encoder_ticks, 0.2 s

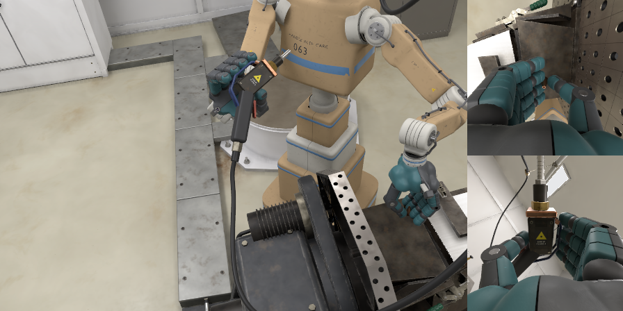R joints 74 -7 44 148 -42 -99, 724 195 1415, 26 63 73, -3 -75 66, 55, tips 0 -44 180, 43 37 183, 14 37 183, -14 37 183, -43 37 183. L joints 26 64 89 58 -108 138, 508 576 960, 10 12 -99, 69 -73 -2, 4, tips 0 19 180, 43 -11 183, 14 -11 183, -14 -11 183, -43 -11 183. Torso joints 489. Camera 1391 771 2017, -51 -51 -69, -62 78 -11
2889,1969,2552,3731,1568,917,55,0,-44,180,43,37,183,14,37,183,-14,37,183,-43,37,183,2344,2781,3061,2704,823,3616,4,0,19,180,43,-11,183,14,-11,183,-14,-11,183,-43,-11,183,489

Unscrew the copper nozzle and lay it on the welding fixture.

2895,1967,2539,3751,1554,891,40,0,-16,174,43,27,181,14,25,180,-14,25,180,-43,27,181,2335,2741,3020,2658,779,3601,0,0,14,179,43,-10,182,14,-9,182,-14,-9,182,-43,-10,182,489
